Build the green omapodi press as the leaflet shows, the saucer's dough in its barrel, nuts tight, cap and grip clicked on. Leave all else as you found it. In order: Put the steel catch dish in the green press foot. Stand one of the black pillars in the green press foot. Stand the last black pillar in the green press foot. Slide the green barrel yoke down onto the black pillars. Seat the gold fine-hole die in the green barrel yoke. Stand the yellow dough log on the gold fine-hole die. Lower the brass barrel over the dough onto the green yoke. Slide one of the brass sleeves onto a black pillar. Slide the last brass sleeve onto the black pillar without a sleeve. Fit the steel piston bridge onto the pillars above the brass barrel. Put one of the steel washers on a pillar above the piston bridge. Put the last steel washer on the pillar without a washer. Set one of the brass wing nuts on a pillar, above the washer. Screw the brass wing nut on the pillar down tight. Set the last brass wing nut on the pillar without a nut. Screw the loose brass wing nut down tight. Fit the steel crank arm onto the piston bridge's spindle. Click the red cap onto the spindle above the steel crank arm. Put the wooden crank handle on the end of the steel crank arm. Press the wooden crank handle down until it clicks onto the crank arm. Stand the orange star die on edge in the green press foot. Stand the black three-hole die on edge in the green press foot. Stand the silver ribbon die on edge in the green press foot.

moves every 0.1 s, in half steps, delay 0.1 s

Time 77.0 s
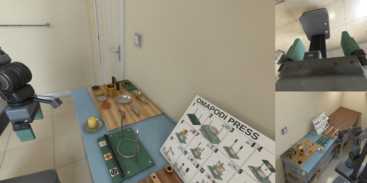C529 R412595351499600500530501405094e347492359

hold
B501500504
B504500513
B508500528
B511500542
R500500502 B514501554
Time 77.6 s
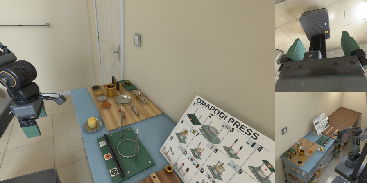C529 R414595356499600501534501406094e348492361

R500500502 B517501564
B520501571
B521501575
R500500502 B522502578
B522502580
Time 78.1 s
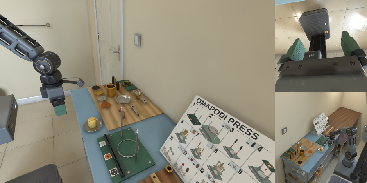C529 R420595385499600500556501417094e355492373

B521502577
B520501570
B518501563
B515501554
R500500498 B512501543
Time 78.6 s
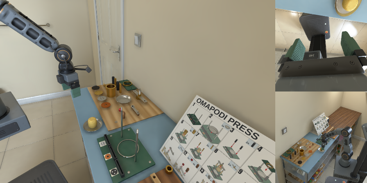C529 R419595417499600500575501434094e359492389

B508501529
B504500514
R502500496 B503500500
B509500483
R502500500 B517500465
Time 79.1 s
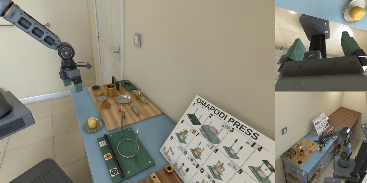C529 R417595425499600500580501440094e359492395

B525499449
R502500500 B531498436
B536498429
B537498427
B537498428
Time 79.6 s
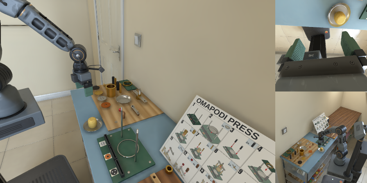C529 R437595418499600500566501425094e372492399

B534498432
B529498442
B522499455
B514499472
R498498500
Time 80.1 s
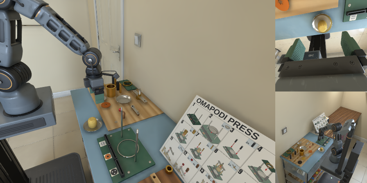C529 R454595405499600500549501413094e388492401

R498500502
R498500502
hold
hold
hold
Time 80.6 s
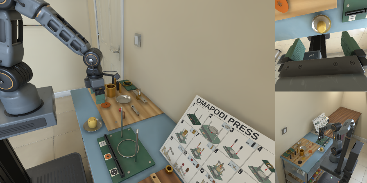C529 R455595405499600500548501412094e389492401

R502502504500500502460
R516514520505500506460
R532530541511500511460
R550546561518500518460
R560556576522500520460
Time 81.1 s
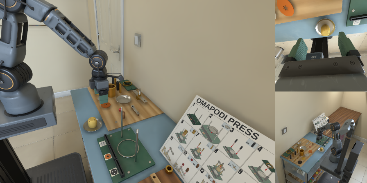C529 R459599411493600505548508413076e395495402

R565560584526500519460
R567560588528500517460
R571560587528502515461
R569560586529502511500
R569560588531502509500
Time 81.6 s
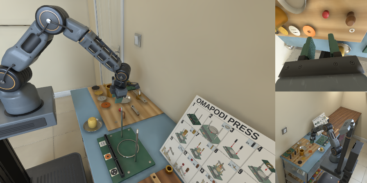C529 R474613431478594525544532416036e421511408

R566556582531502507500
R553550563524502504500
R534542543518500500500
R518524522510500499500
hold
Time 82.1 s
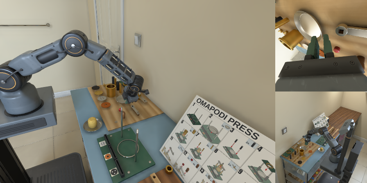C529 R489627450473584546541554426015e436533413

hold
hold
R497494490498524498500
R492490481496546498500
R487486475498558498500
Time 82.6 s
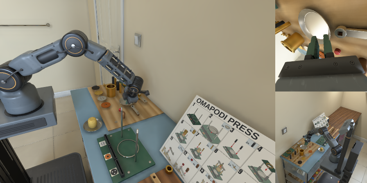C529 R489627449478585549533553422015e436533413

R489490475500558498500
R492498477502554500500
R492504481502544500500
R495506488502526500500
hold
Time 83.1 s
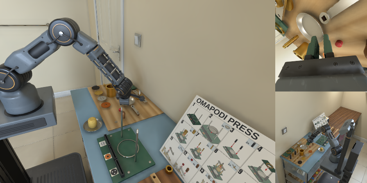C529 R486626444502585553496553416015e430521408

hold
hold
R501514512
R502530522
R503538526
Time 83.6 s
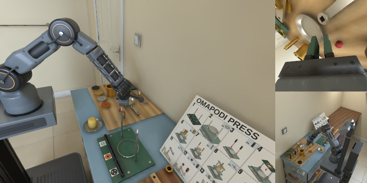C529 R486628445503584554494554416015e430522409

R502534522500500500485
R501520512
R500508504
hold
hold
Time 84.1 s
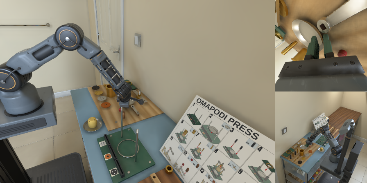C529 R487634448503584554494554416013e433526411

hold
hold
hold
R500494500
R500470500
R500438500
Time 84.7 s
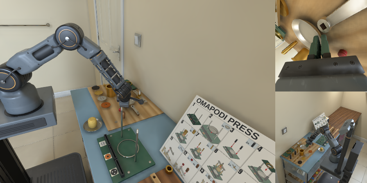C529 R487633448503584554494554416006e432526411

R500404498
R501386494
R502380478500502500500
R501388454500504500500
R503408425500506500500
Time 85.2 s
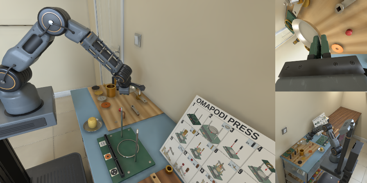C529 R487607445504585553494553416006e422513409

R504430403500508502500
R503452389500510502500
R504462379500512500500
R504466377500512500500
R504466379498512500500
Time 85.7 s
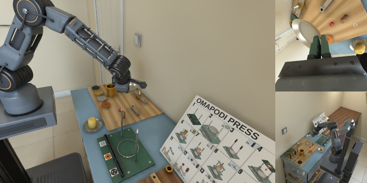C529 R488591418509584553486554417006e413504398

R504466379498514500500
R504466377500514500500
R504466379500512500500
R506466379500512500500
R504468379500512500500
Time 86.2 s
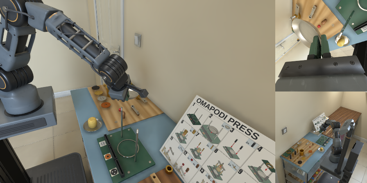C529 R489582387514585551477553419006e410503386

R504474381500512500500
R505502385502510500500
R504536399502508500500
R503580429
R501608466
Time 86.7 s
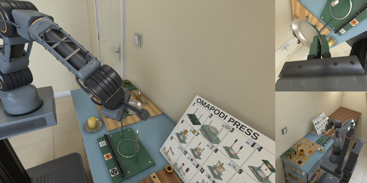C529 R491581360519584551470554421006e413510373

R499622492
R500626500498502500500
R500624500
R500616502
R498596502
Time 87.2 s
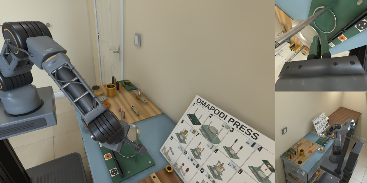C529 R491615356519584550469554422006e421522366

R498566500
R500534500
R500512500
hold
hold
R502512500502500498500
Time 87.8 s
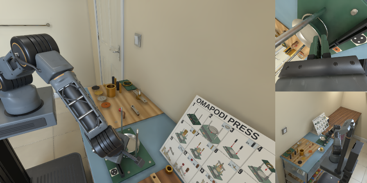C529 R491627356519584550469554422006e426530364

R504524500504500496500
R502532500
R500528500500502498510
R500518502500502500507
hold
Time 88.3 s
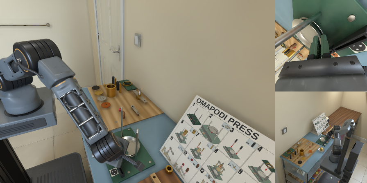C529 R491632356521583551470555422006e427534362

R500500500
hold
hold
hold
hold
R492474485
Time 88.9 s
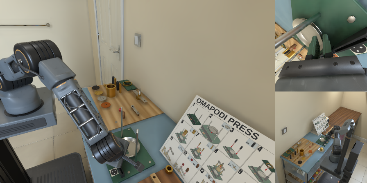C529 R491633356521583551469555423012e427534362

R487440471
R489402473502500500500
R495382488
R500368496502500502500
R498366500
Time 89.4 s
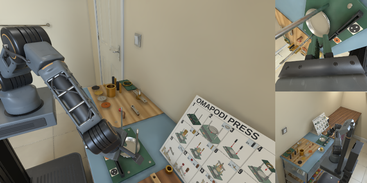C529 R490612352521583552469556423013e422525363

R497370512500500504500
R493378531497500510521
R483418568494500525500
R472462603490498537500
R466500622484498542500
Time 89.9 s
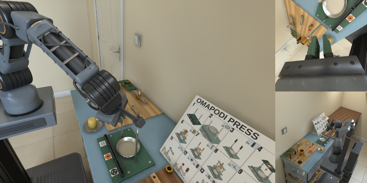C529 R486584361511586549463550422013e413510372

R464518626480496542500
R462524626476494539500
R464526626473492535500
R466524624469490527500
R466524620466488523500
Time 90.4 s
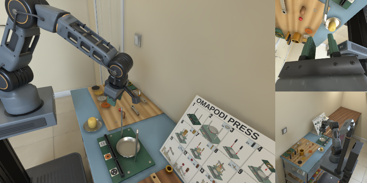C529 R477589393478593529455517412034e413505390

R468524622462486518500
R468524622461486510500
R470522620460486502500
R472522619462484498500
R474522621463484492500
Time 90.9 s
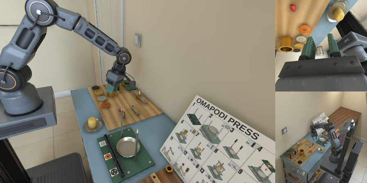C529 R468595424468594491466479408034e413505409

R474522623464484483500
R474522623468484477500
R476522623471484473500
R478522625477486468500
R478522625480488464500
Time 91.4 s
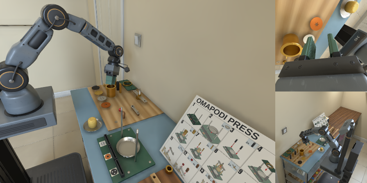C529 R461601456489590459473457414034e411510430

R478522625486490459500
R479522627492490457500
R479522629498490456500
R479522629504492455500
R479522629511496453500
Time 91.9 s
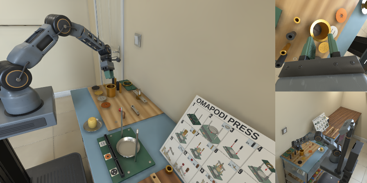C529 R455606489526583451465461415034e403521451

R479522631517496452500
R479520631523498453500
R480522625528498455500
R485534594523500468500
R491544555516500480500
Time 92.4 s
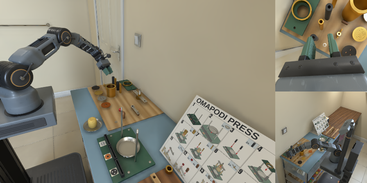C529 R448612522560573466457493410034e393537467

R502532520
R503512506
hold
R502500498
hold
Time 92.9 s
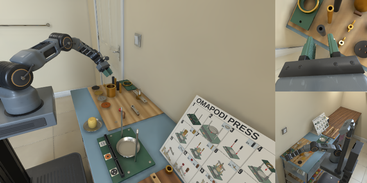C529 R448617527563571469457500410034e392545470

hold
hold
R502500498
hold
hold
hold
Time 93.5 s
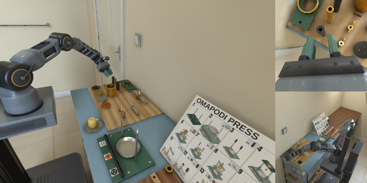C529 R448617526563571469457500410034e392544470

R509506493
R519516486
R526524483
R527528485
R525528485
R523526488500498498476
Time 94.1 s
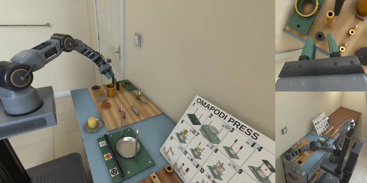C529 R453622524563571469457499410034e395546470

R513516493
R506506497500500500500
hold
hold
hold
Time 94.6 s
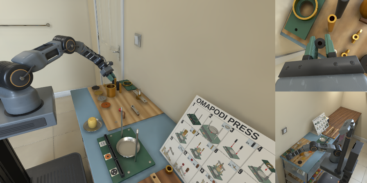C529 R456625522564571469457500410021e396548470

R500494500
R500466500
R500434498
R503402490
R508388477500504500500
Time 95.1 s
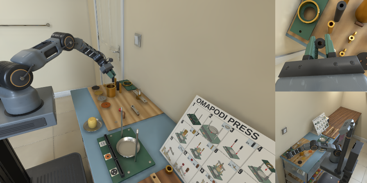C529 R456616522564571470457500410021e396543468

R515396448500508500500
R524418417500512500500
R529446391500516500500
R534468380500520500500
R536480376500522500500
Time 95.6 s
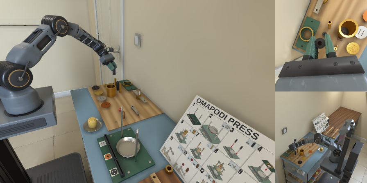C529 R461595503561571464449500414021e396522456

R536484374498522500500
R534484374498522500500
R534484374500524500500
R536484374500526500500
R535484372500528500500
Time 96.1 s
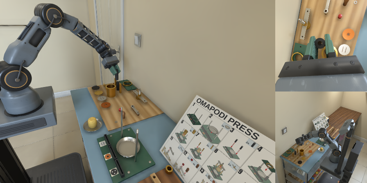C529 R471590471552571453433500426021e400510441

R534484374500528500500
R534484376500526500500
R534484374498528500500
R534482376498528500500
R534482376500528500500
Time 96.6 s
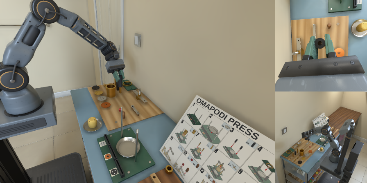C529 R480586438539571441417500445021e403504427

R534482376500528500500
R534484374500528500500
R534484376498528500500
R534482376498526500500
R534482376498526500500
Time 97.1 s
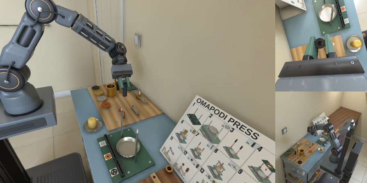C529 R489582406523571434406500467021e408503415

R534484376500526498500
R534484378500524498500
R534484378500522500500
R534482376498522500500
R532484378498522500500
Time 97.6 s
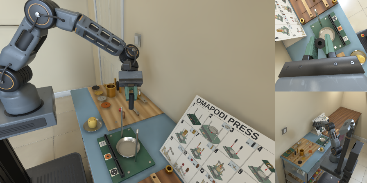C529 R498578374508572431401500489021e416507404

R533486384498520500500
R525498407500514500500
R518508436500508498500
R509508471
R505504491
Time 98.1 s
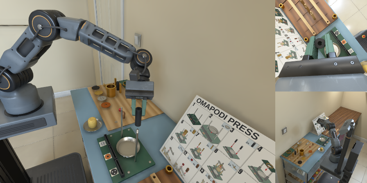C529 R504577350498571430400500502021e424515394

hold
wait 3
R500500502
R498500504
hold
hold
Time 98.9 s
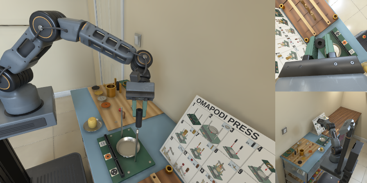C529 R504577351499571430400500502021e425515393

hold
R499500494500502500500
R497502490
R497502490
hold
hold
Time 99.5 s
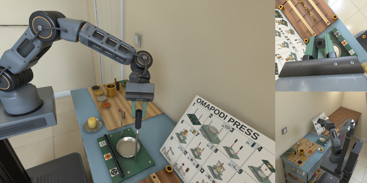C529 R504577349498571430400500503021e425515393

hold
R500502502
R501506506
R501510508
R498510504498502500500
R498508496
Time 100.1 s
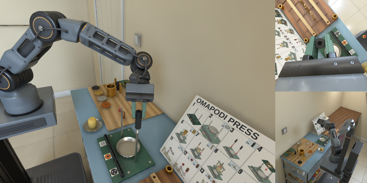C529 R504578350498571430400500503021e425516393

R499508494500500500500
R500510496
R500512498
R500512500
R500512500
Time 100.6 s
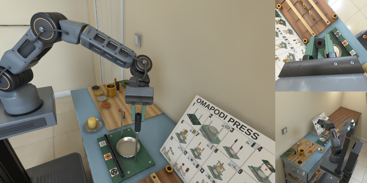C529 R504581349498571429400500503021e426517393

R500510502
R500510500
R500512500
R500512500
R500510500
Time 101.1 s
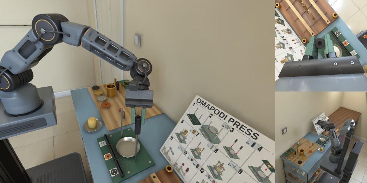C529 R504584349498571429400500503021e427518393

hold
hold
hold
R500522500
R500548502
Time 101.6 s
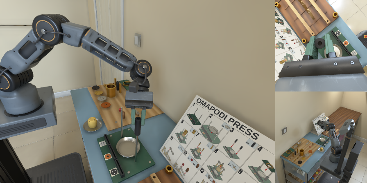C529 R504585349498571429400500503021e427518393

R500566502
R500566502
R500566500
R500568500
R500568502
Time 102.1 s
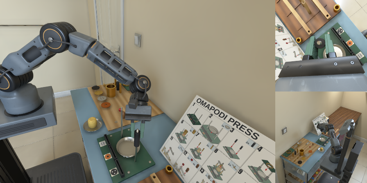C529 R504602349498571429400500503021e432524392

R500568502
R500568502
R500566502
R500558502
R500548502500500500511
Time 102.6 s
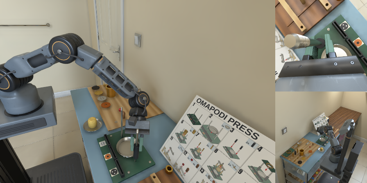C529 R504620349498571429400500504021e437533392

R500528502
R500510502
hold
hold
hold
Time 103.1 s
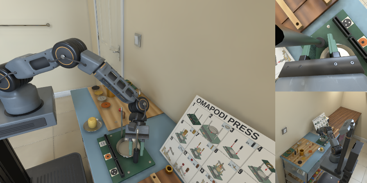C529 R504625350498571429400500504032e439538392

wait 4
R500500498
hold
hold
hold
R500478520
R500452538
